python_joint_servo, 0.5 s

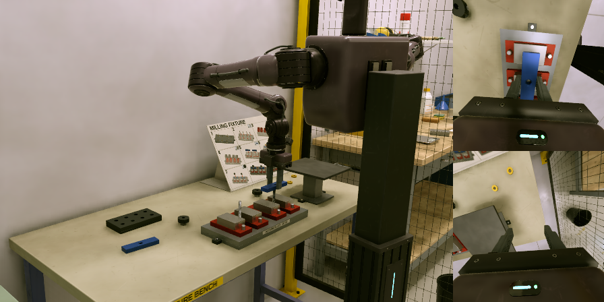R joints 117 68 -127 99 -76 8 119, 459 -395 1108, 0 0 -100, 0 -100 0, 66. L joints 82 26 -114 120 -69 -21 104, 296 74 978, 0 0 -100, -98 -20 0, 30. Torso joints 907. Base. Camera -887 1117 1500, 79 -56 -25, -57 -82 1
right.servo_j([2.034, 1.178, -2.210, 1.728, -1.333, 0.135, 2.078])
right.gripper.move(0.066)
left.servo_j([1.426, 0.451, -1.991, 2.102, -1.209, -0.360, 1.818])
left.gripper.move(0.030)
torso.move(0.907)
base.move(0.000, 0.000, 0.000)

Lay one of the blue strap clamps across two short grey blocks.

left.servo_j([1.401, 0.446, -2.006, 2.074, -1.187, -0.382, 1.794])
left.gripper.move(0.000)
